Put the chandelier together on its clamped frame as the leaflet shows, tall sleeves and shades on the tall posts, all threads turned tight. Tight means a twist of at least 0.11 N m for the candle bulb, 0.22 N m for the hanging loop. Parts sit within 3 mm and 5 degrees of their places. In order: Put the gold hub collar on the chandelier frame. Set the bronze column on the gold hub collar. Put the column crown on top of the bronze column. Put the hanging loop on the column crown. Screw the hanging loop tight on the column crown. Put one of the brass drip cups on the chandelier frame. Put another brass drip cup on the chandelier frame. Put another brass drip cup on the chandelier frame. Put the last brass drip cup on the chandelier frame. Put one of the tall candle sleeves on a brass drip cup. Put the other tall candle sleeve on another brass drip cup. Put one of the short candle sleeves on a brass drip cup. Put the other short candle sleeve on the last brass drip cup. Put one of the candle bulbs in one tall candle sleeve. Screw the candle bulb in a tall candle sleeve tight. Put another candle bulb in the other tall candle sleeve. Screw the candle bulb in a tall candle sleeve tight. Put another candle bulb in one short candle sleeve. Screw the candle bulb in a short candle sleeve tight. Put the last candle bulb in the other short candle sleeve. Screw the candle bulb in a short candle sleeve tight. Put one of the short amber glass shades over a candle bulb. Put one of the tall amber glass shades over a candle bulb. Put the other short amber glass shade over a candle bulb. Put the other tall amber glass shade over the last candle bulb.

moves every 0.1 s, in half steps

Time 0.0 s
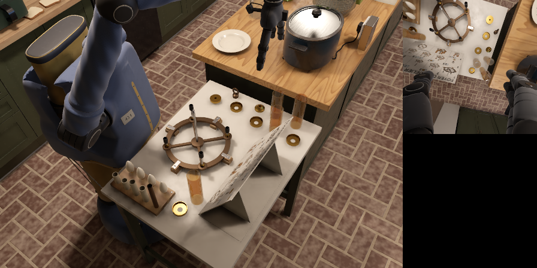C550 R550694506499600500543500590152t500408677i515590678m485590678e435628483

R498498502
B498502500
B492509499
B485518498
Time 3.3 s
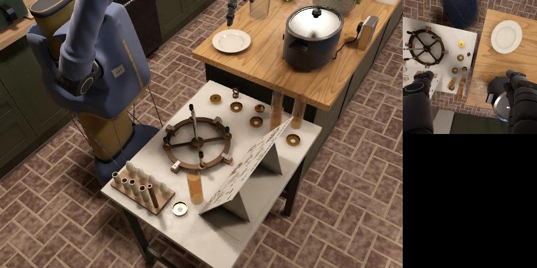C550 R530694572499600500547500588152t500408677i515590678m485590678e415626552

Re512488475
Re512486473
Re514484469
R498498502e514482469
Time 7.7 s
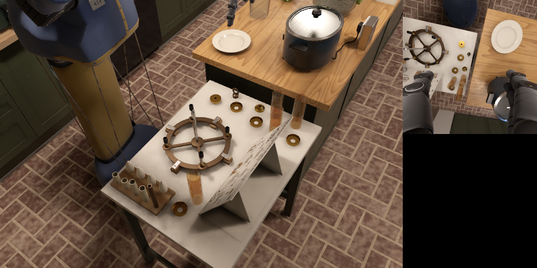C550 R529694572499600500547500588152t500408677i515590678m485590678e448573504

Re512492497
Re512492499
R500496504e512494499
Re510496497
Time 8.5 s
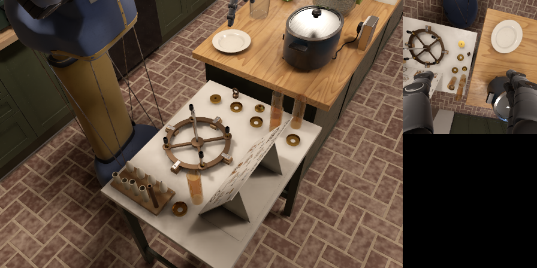C550 R529694572499600501547500588152t500408677i515590678m485590678e451569503

hold
hold
hold
hold
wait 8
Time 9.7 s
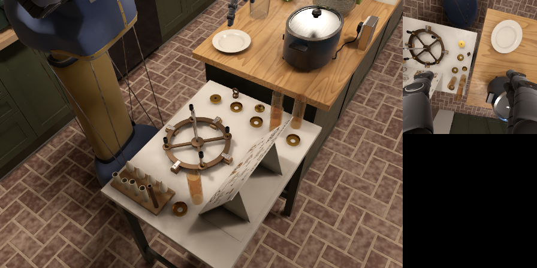C550 R529694572499600501547500588152t500408677i515590678m485590678e451569503

R493514488500496500500t500501500i500499500m500499500
R486536473498490498500t500510500i500490500m500490500
R480568453498484498500t500512500i500488500m500488500
R482590441498480496500t500510499i500489499m500489499e509538453
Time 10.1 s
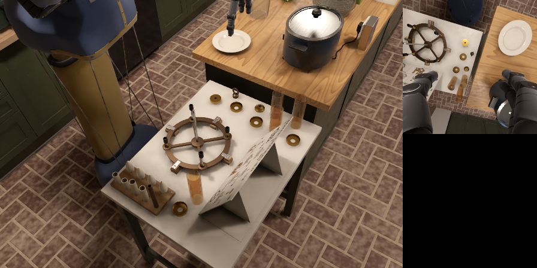C550 R527705565500600500539500592137t500419677i515579679m485579679e451572498

R485608437500476496500t500508499i500490499m500490499e513546453
R492614440498472494500t500507500i500489500m500489500e517552459
R500618450498470494500t500506500i500488500m500488500e524562468
R509618457498470494500t500506500i500488500m500488500e528566476
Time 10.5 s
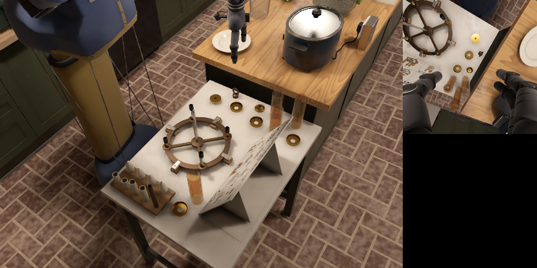C550 R526726554503600499522500598118t500427677i515567678m485567678e454582490

R517620463500470494500t500507500i500488500m500488500e533572482
R524622468500470494500t500508500i500488500m500488500e537578487
R532620476499470492500t500509500i500488500m500488500e540582495
R539620483499470492500t500509500i500488496m500488496e542586505
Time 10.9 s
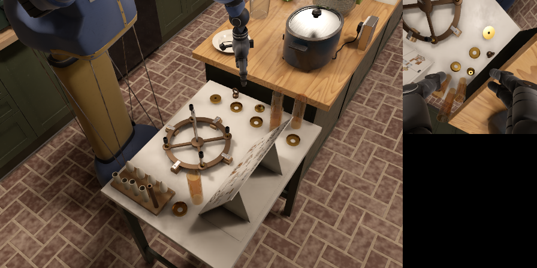C550 R532756546507600501497500600090t500438677i515550678m485550678e462598487

R545620491499470492500t500509500i500488491m500488491e543590511
R550618498499472492500t500510500i500487484m500487484e544592519
R555614506499472492500t500510500i500495492m500495492e544598525
R557612510502472494500t500511494i500496493m500496493e542602529
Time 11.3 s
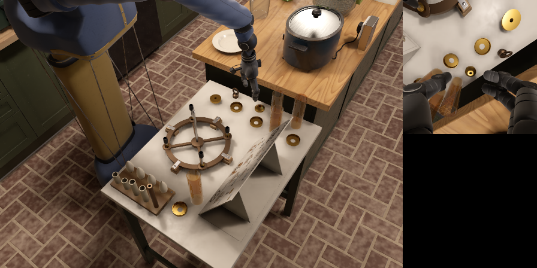C550 R541778545510600502479500598066t500448677i515536664m485536664e471616492

R557602514502476494500t500512488i500498496m500498496e531620508
R551588516502480494500t500512484e517634485
R535572511500486494500t500509494i500498498m500498498e506624477
R519554509500492494500t500507502i500493497m500493497e501592484
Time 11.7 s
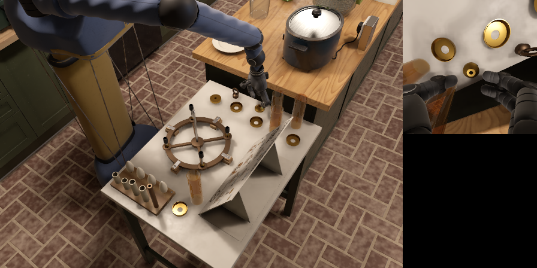C550 R552799547512599505464500593046t500464663i515533660m485533660e475640491

R509534507t500497503i500500499m500500499e501566486
R502516506t500499494i500502500m500502500e497542490
R502502504t500499493e498524494
Rt500500496i500502501m500502501
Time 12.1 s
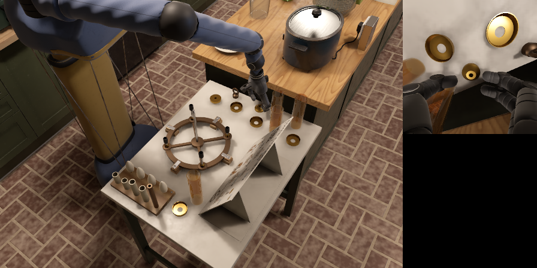C550 R552803548513599505463500593046t500464659i515533659m485533659e475649489

R500496502500500500500t500500499
R500496502
R500502502
R500518504e500536498
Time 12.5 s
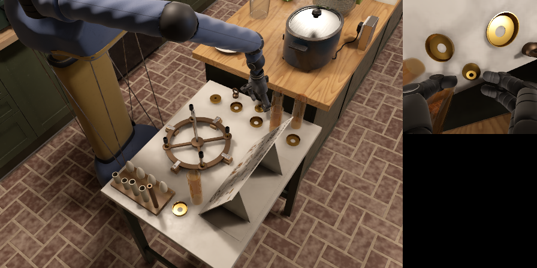C550 R552804548513599505463500593047t500464659i515534660m485534660e474649489

R500536504e498562494
R498548502e496564496
R500544500
R498532502
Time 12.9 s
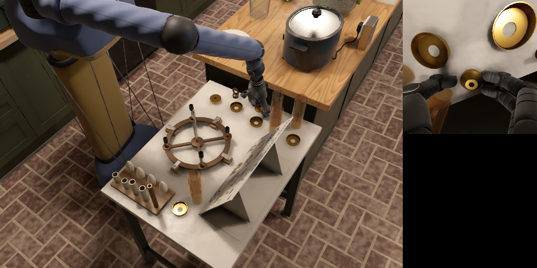C550 R552813548512599506463499593047t500464659i515534659m485534660e474660488

R498516504
hold
Ri500501503
hold
R498508500i500502504
Rt500503500i500498503m500496500
